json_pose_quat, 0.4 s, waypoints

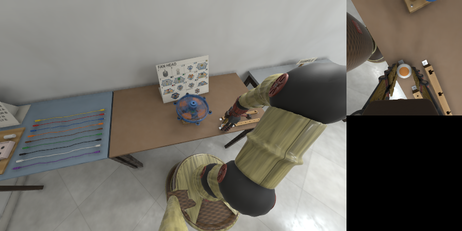R 351 -246 33, 0 0 -100, 94 -35 0, 44. Base. Camera 41 179 792, 51 -8 -86, -15 -99 0
{"arm": {"position": [0.351, -0.246, 0.033], "rotation": [0.001, 0.821, 0.571, 0.000], "gripper": 0.044}, "base": [0.000, 0.000, 0.000]}

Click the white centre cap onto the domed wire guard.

{"arm": {"position": [0.366, -0.221, 0.120], "rotation": [0.001, 0.821, 0.571, -0.001], "gripper": 0.035}}
